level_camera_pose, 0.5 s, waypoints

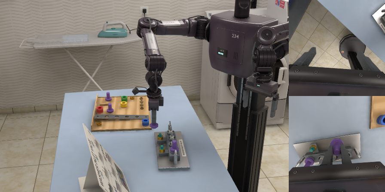R 31 856 1602, 0 100 1, 5 -1 100, 19. L 431 665 1316, 0 100 0, -67 0 74, 110. Base. Camera 1861, -1 42 91, 100 2 0
R508714651500600501505499600019 L608666579500600500433500574110 B500500500

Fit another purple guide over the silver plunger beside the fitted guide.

R528714632500600500505500600010
